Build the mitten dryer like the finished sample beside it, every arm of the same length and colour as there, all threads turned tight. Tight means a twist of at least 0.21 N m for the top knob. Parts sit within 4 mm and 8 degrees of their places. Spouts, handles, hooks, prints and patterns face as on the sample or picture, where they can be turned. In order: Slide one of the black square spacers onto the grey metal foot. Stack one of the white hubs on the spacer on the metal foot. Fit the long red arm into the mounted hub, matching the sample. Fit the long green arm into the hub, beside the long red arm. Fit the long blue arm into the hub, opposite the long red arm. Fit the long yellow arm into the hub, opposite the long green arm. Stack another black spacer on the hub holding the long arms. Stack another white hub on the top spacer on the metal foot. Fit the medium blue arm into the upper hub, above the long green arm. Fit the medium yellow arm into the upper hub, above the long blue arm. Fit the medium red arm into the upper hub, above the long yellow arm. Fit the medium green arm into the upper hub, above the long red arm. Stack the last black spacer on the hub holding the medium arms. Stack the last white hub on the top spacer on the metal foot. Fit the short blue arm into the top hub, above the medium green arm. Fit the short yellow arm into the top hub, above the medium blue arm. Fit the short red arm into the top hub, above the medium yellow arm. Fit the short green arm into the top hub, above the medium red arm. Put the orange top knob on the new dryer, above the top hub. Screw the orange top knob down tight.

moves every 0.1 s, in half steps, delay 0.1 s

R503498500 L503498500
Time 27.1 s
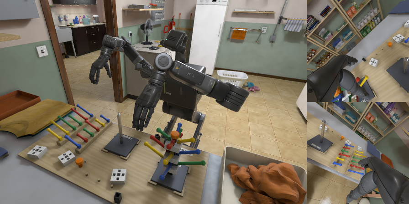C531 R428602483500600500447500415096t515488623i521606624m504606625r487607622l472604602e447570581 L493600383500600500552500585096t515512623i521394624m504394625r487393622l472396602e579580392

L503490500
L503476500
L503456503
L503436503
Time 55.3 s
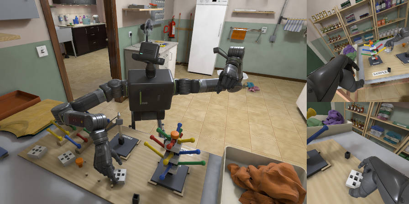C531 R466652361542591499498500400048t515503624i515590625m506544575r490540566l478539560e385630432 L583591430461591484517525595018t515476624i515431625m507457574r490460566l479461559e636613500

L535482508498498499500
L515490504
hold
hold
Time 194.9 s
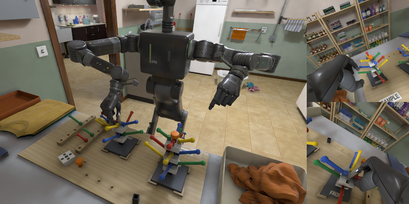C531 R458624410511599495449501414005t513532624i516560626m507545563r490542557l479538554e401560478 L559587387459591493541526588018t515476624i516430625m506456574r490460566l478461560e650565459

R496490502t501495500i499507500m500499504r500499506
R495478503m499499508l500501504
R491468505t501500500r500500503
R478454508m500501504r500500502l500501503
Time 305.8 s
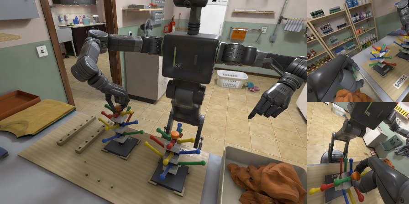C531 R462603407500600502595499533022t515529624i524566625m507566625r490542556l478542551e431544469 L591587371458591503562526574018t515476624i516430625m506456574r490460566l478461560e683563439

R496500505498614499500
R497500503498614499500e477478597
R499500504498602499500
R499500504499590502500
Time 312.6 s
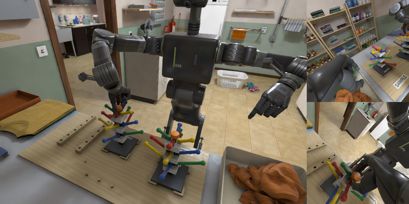C531 R462603408500600500519500598034t516522624i524571625m506571625r490540566l479539559e443542454 L591587371458591503562526574018t515476624i516430625m506456574r490460566l478461560e683564439

R499498502500506500500
R497498503500506500500t501510498i500495499m500496499r500500499
R497498503500508500500t502522493i499490497m500490496r500500497l500500498
R499498502500520500500t504530488i498486495m500486494
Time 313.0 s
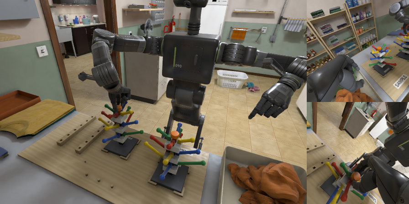C531 R463603407500600500522500598026t515526624i524567625m506567625r490540566l479539559e442542454 L591587371458591503562526574018t515476624i516430625m506456574r490460566l478461560e683564439

R499498502500536500500t503526491i498488497m500488495r500500497l501500497
R497498503498566499500t503523492r500500497e478500526
R499498504498592499500t503521493i498489497m499489496l501501498
R497498503498610499500t503517495i499492498m499492497r500500497l500500498e455502561
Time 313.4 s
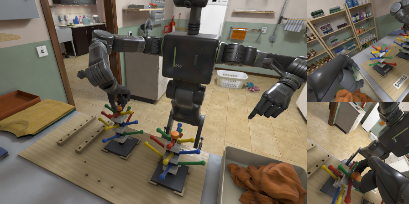C531 R462603407500600500547500588023t514528624i524566625m507566625r490540562l479539556e440543457 L591587371458591503562526574018t515476624i516430625m506456574r490460566l478461560e683564439

R497498503500618500500t502512497i499494498m500494498l500500498
R499498504500620500500t502509498i499496499m500496499r500501497l500500498e449494593
R499498504498620499500t502507498i499497499m500497499r500501497l500501498
R497498503498622499500t502506498l500501498e461484607
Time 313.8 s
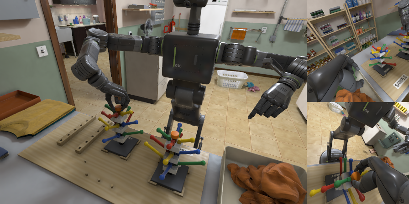C531 R462603407499600501596501527024t514528624i524567625m506566625r490540559l479540554e430543471 L591587371458591503562526574018t515476624i516430625m506456574r490460566l478461560e683563439

R499498502498618499500t502507499r500501499
R500498503499608502500t502511498i499494499m500494498l500501499
R500498503499600502500t502518495i499491498m500491497r500502499e492470569
R500498500498588499500t502519494i499490497m500490496e502456551
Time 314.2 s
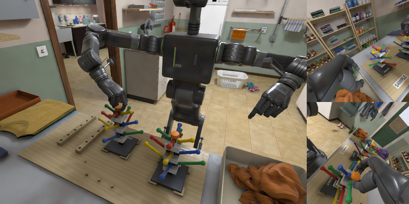C531 R462603408499600501585501448024t515528624i524567625m506567625r490541557l478541552e424540491 L591587371458591503562526574018t515476624i516430625m506456574r490460566l478461560e683563439

R500498500498576499500t502516495i499491498m500491497
R500498500500564500500t502513496i499493498m500493498l500500499
R500498500500560500500t502511497i498494499m500494498
R500498500500560500500t502510498i498495499e509472502
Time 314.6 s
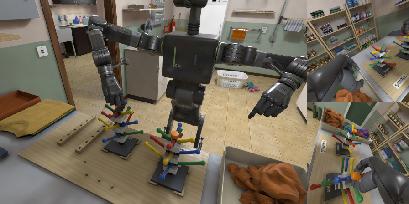C531 R462603408500600500545500411023t515528624i524566625m506567625r490543556l478542551e425531498 L591587372458591503562526574018t515476624i516430625m506456574r490460566l478461560e683564439

R500500503500562500500t502510498m499495498e499502502
R499500502500564500500t502509498i499495499e491528495
R499500502500564500500t503508498i500496499m500496499e489536488
R499500502500576500500t503507498e491548467
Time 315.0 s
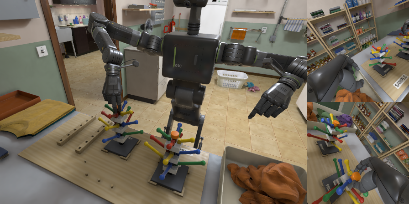C531 R463603408500600500504500400024t514528624i523567625m506567625r490543556l478541551e426529498 L591587371458591503562526574018t515476624i516430625m506456574r490460566l478461560e683564439

R497500500500598500500i499496499
R498500499500612500500t502506499
R500500500502618501500t501509498i499495498m500495498
R500500500500622500500
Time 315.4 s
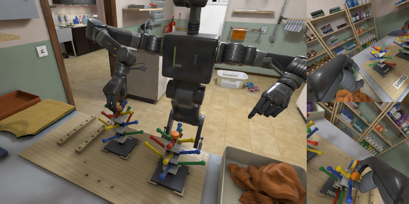C531 R462603408500600500444500417025t516527624i524567625m506566625r490543556l478541551e427534487 L591587372459591503562526574018t515476624i516430625m506456574r490460566l478461560e683563439

R500500500500620500500t501511497e557482394
R497500500500618500500t501514497i499494499m500494498e559484406
R497498500501614498500t502516496i499493499m499493498
R499498502501598498500t503517495i499492498m499492497e544498440
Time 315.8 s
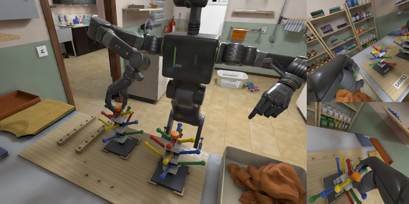C531 R463603408500600499401500488024t515527624i524566625m506566625r490543556l478541551e437531466 L591587371458591503562526574018t515476624i516430625m506456574r490460566l478461560e683564439

R499500502501570498500t503516495i499493498m500493497e536488460
R497500500500542500500t502512497i499494499m500495498
R497498503500518500500t502509498i499496499m500496499
hold
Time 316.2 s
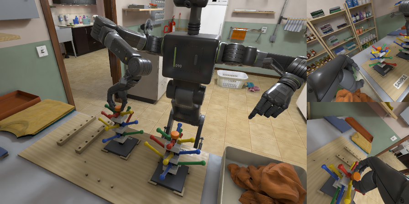C531 R463603407500600500408500539023t515528624i524566625m506566625r490543556l478541551e444530457 L591587371458591503562526574018t515476624i516430625m506456574r490460566l478461560e683563439

Rt502509498
Rt501508498i499496499
Rt501505499i499498499m500498499
R499500502500502500500t500502500i500499500m500499500
R499500502500504500500t500499500i500501500m500501500
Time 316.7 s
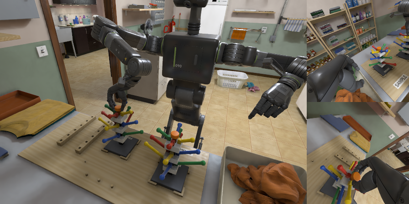C531 R463603408500600500409500541025t515527624i524567625m506566625r490543556l478541551e444530457 L591587371458591503562526574018t515476624i516430625m506456574r490460566l478461560e683564439

R499498502500502500500t500499500i500501500m500501500
R499500502500496500500t500498500i500502500m500502500
R499500502500480500500t500498500i500503500m500503500
R499500502500462500500t500497500i500503500m500503500e492488516
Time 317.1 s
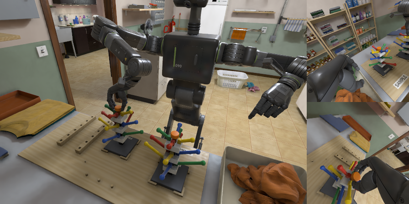C531 R463604408499600500408499540028t515525624i524568625m506568625r490543556l478541551e444530457 L591587371458591503562526574018t515476624i516430625m506456574r490460566l478461560e683564439

R497498503500434500500r500499502l501499502
R497498503501406498500r500497504l500499503
R497498503501388498500m500501500r500498506l501497504e455490574
R497498503498382499500r500499503l501499505
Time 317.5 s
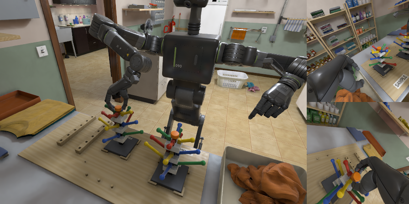C531 R463604408500600501401500489033t515522624i524571625m506571625r490541559l478540553e440528464 L591587371458591503562526574018t515476624i516430625m506456574r490460566l478461560e683564439

R499498502498380499500r500500502l500500503e446508603
R500500503500380500500r500500502l500500503
R499498502500388500500e457526602
R497498500498396499500r500500502l501499502
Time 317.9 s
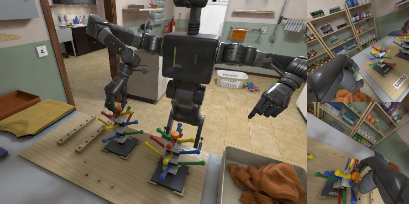C531 R463604408500600501442501418034t515522624i524571625m506571625r490540563l478539557e429529483 L591587371458591503562526574018t515476624i516430625m506456574r490460566l478461560e683564439

R497498500498406499500r500500502l501500502
R497500500498418499500r500500502e488516549
R496498499498428499500r500500502
R497498497498432499500e492522519
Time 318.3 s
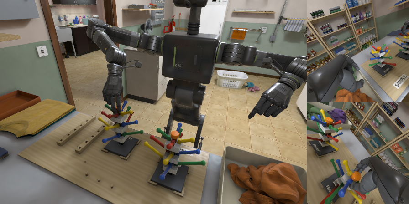C531 R463603408500600500503500400034t515522624i524571625m506571625r490540565l479539559e424534498 L591587372458591503562526574018t515476624i516430625m506456574r490460566l478461560e683563439

R498500499500430500500e488546508
R497500500500428500500e487562500
R497500500500428500500e489566491
R497500500500418500500e494568472
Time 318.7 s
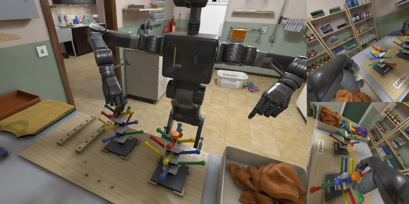C531 R462603408500600500549500413034t515522624i524571625m506571625r490540566l479539560e422542500 L591587371458591503562526574018t515476624i516430625m506456574r490460566l478461560e683564439

R497500500500404500500e500564450
R500500500500394500500
R501498498500386500500
R501500498500380500500
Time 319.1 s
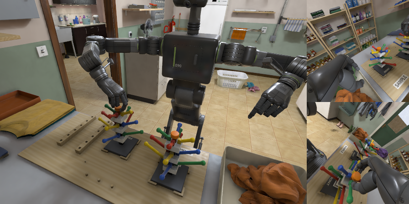C531 R462603408500600500593500463034t515522624i524571625m506571625r490540566l479539560e422554491 L591587371458591503562526574018t515476624i516430625m506456574r490460566l478461560e683563439

R501498498500378500500e539498393
R500498500500378500500e547486396
R498498499499378502500
R499498502500380503500e553474417 Le500498500
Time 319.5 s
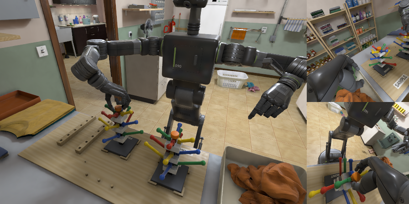C531 R462604408501600500588499547034t515522624i524571625m506571625r490540566l479539560e430555470 L591587371458591503562526574018t515476624i516430625m506456574r490460566l478461560e683564439

R499498502500384503500e553446430
R497496500499400504500e548428449
R497498500500426503500e537442468
R497498503499456502500
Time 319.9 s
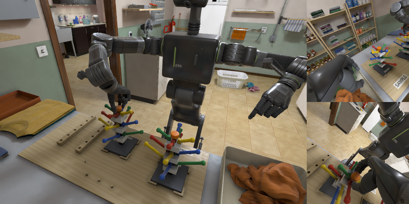C531 R463604407500600500532500595034t515522624i524571625m506571625r490540566l479539560e440546456 L591587371458591503562526574018t515476624i516430625m506456574r490460566l478461560e683564439

R497498503500482500500
hold
R496500502500500500500
hold
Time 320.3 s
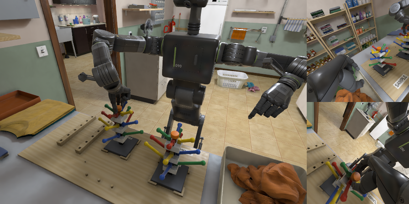C531 R463604408500600500520500598034t515522624i524571625m506571625r490540566l479539560e443543454 L591587371458591503562526574018t515476624i516430625m506456574r490460566l478461560e683564439

R499498502t500503500i500498500m500498500
R500498503499502502500t500505500i500496500m500495500
R499498502499504502500i500496500e502490501
R497498503500506500500t501508499i499497500m500496499l500500499
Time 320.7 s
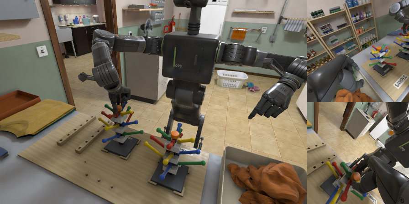C531 R463604407500600500520500598028t515525624i524569625m506568625r490540566l479539560e442543454 L591587371458591503562526574018t515476624i516430625m506456574r490460566l478461560e683564439

R499498502500508500500t502519495i498492498m500492497r500500497l500500498
R499500502498520499500t503525491i498488496m500488495l500500497
R497498503498534499500t502522493i499490497m500490496
R497498503500562500500t502519494i499489497r500500497l501501497
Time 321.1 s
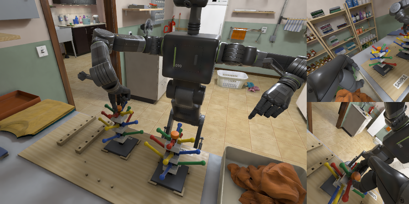C531 R462604407500600500531500595023t515529624i523567625m506567625r491540563l479539557e442542454 L591587371458591503562526574018t515476624i516430625m506456574r490460566l478461560e683563439

R499498504500590500500t502517495i499491498m500491497e468504539
R499498504498610499500t502515496i499492499m500492498r500500497l501501498
R499498504498616499500t502513497i499494499m500494499r499500497l500500498e449498580
R499498504498620499500t502511498i499495499m499495499l500500498
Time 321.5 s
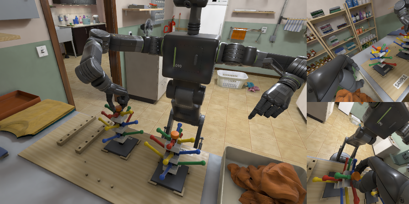C531 R462604407499600500582501558023t514528624i524566625m507567625r491540560l479540555e436543462 L591587371458591503562526574018t515476624i516430625m506456574r490460566l478461560e683564439

R497500503498620499500t503508498i499496499m499496499r500501497l500500498e453494601
R497500503498620499500t503506499i499498499m500497499r500501498l500501498
R499500502498620499500t502504499m500498499l500501499e471478601
R500500503498610499500t502503499i499498499r499501501l500500501
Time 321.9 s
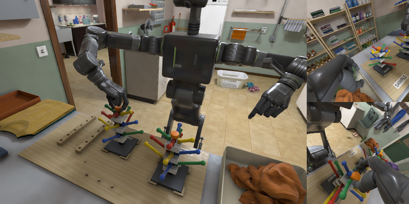C531 R462604408499600500597501476024t515528624i524567625m506567625r490541557l479541552e426542481 L591587371458591503562526574018t515476624i516430625m506456574r490460566l478461560e683564439

R500500503498600499500i500498500r500501502l500500502
R499498502498588499500t502505499i500497500m500497499e501460552
R499498502498574499500t502510498i499495499m500495498
R502498501500564500500t502514497i499493498m500493498r500501499l500500499
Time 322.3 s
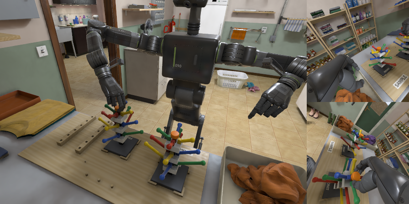C531 R462604408500600500560500420025t515527624i524567626m506567625r490542559l478541554e424536496 L591587371458591503562526574018t515476624i516430625m506456574r490460566l478461560e683564439

R502500501500560500500t502512497r500501498l500501498
R500500500500560500500t502510497m500494498e512466502
R502500501502558501500t502509498i499496499m500496499r499501498l500501498e498504499
R499500502502560501500t502508498e490526497
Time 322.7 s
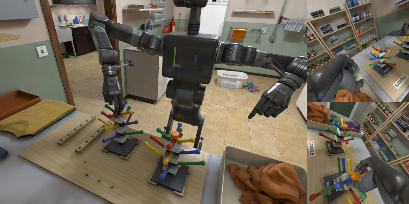C531 R462604408500600500522500403024t514528624i524566625m506566625r490543557l478542552e427527498 L591587371458591503562526574018t515476624i516430625m506456574r490460566l478461560e683564439

R499500502500564500500t503508498e489532491
R499500502500572500500r500500499e490544474
R500500500500592500500i499495499e498538446
R498500499500612500500t503509498i499494499m500495498
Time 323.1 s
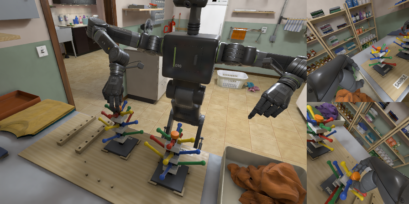C531 R462604408500600500475500403024t515528624i524567625m506567625r490543556l478542551e425533496 L591587371458591503562526574018t515476624i516430625m506456574r490460566l478461560e683564439

R498500499500620500500t502510498m500494498e534486393
R498500499500622500500e547478386
R500500500500622500500m500496499e558476389
R500500500501620498500t502509498i499496499m500497499e562480400
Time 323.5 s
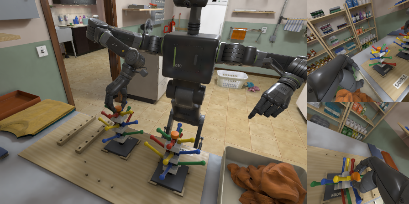C531 R463604408500600499412500453024t515527624i524566625m506566625r490543556l478542551e430533477 L591587371458591503562526574018t515476624i516430625m506456574r490460566l478461560e683563439

R497500500503616500500t502508498i499497499
R499500502503604500500t502506499m500498499r500500501l501499501e545504433
R499500502503576500500t502506499i500498499r500499502e537492455
R499500502501548498500t502507499i500497499l501499502
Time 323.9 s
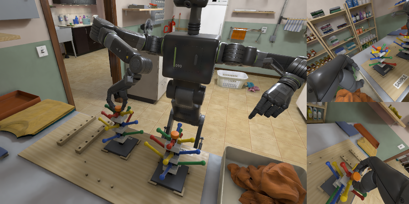C531 R463604408500600499404500527025t514527624i524567625m506566625r490543556l478542551e441531460 L591587371458591503562526574018t515476624i516430625m506456574r490460566l478461560e683564439

R499500502500522500500t503509498i500496499m500496499
Rt503511498i499495499m500495499r500500499l500501500
Rr500501498l500501499
Rt503510498m500496499
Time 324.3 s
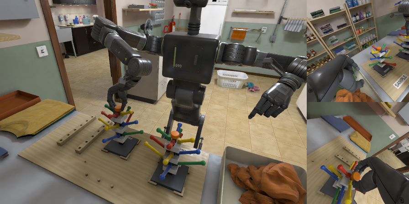C531 R463604408499600499409500541024t515527624i524566625m506566625r490542558l478541552e444530457 L591587371458591503562526574018t515476624i516430625m506456574r490460566l478461560e683563439

Rt502508498i499496499m500497499l500500499
R497500500501502498500t501503499i500498499m500499499r500499500
R497500500501504498500t500499500i500501500m500501500r500499501l500500501
Rt500499500
R499500502500498500500t500498500i500502500m500502500
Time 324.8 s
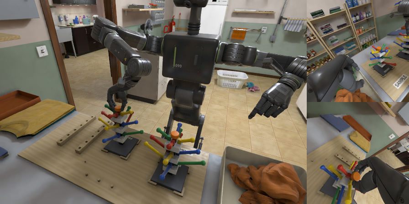C531 R463604408500600500409500542025t514526624i524567625m506567625r490542557l478542551e444530457 L591587371458591503562526574018t515476624i516430625m506456574r490460566l478461560e683563439

R499500502499484502500t500498500i500503500m500503500
R499498502499468502500t500497500i500504500m500504500e493488515
R497498503500440500500i500502500
R497498503500412500500r500500503l501498503e469484550
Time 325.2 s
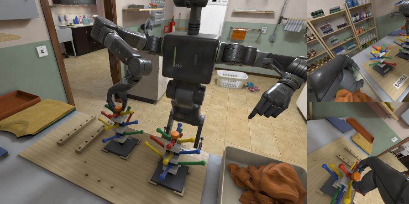C531 R463604407499600500405499532031t514524624i524570625m506570625r490542557l478542552e443530458 L591587371458591503562526574018t515476624i516430625m506456574r490460566l478461560e683564439

R497500503500390500500t501499500r500500504l500499503
R497498503500384500500r500499503l501498505e450496586
R499498504500380500500r500500502
R500498503500380500500r500500502l501499503e448516610
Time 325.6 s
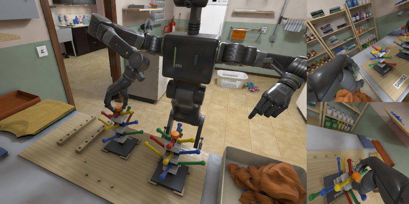C531 R462604408500600500407500462034t515522624i524571625m506572625r490542561l478540556e435528471 L591587371458591503562526574018t515476624i516430625m506456574r490460566l478461560e683563439

R499498502500386500500r500500502
R497498500500392500500r500500502l500500502
R497498500498404499500r500500502e477524575
R497500500500416497500
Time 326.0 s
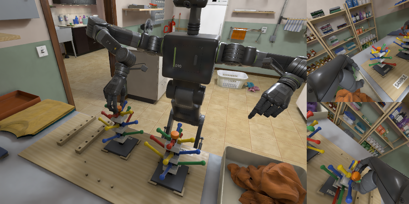C531 R463604408499600501465500406034t515522624i524571625m506572625r490541563l479539559e426533492 L591587372458591503562526574018t515476624i516430625m506456574r490460566l478461560e683564439

R497498500500424497500
R497498497498428499500r500499501
R497498497499430502500e488542511
R497500497499430502500r500499501e487560500
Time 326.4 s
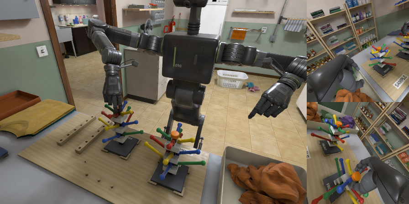C531 R463604408500600500520500402034t515522624i524571625m506572625r490541565l478539560e424536500 L591587371458591503562526574018t515476624i516430625m506456574r490460566l478461560e683564439

R497502500500428500500e488570493
R497500500500418500500e493572474
R497498500500406500500e500568450
R500500500500396500500
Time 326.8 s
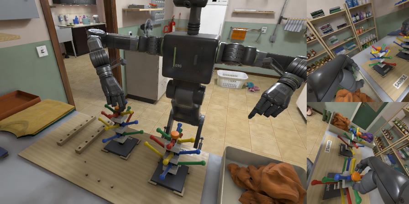C531 R462604408499600500566500425034t515522624i524571625m506572625r490540566l478539560e422549498 L591587372458591503562526574018t515476624i516430625m506456574r490460566l478461560e683563439

R501500498500386500500
R501498498500380500500e530508395
R500498500500378500500
R500498500499380502500e544488399
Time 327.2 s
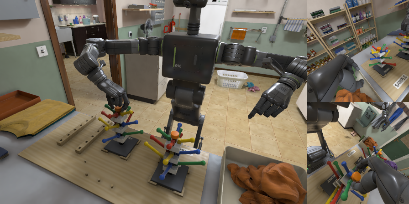C531 R462604408500600500600500493034t515522624i524571625m506572625r490540566l478539560e425556481 L591587371458591503562526574018t515476624i516430625m506456574r490460566l478461560e683564439

R500498500500376503500
R498498499500380503500e554472412 Le500498500
R500500500500386503500e552450431
R499498502499396504500e547434446
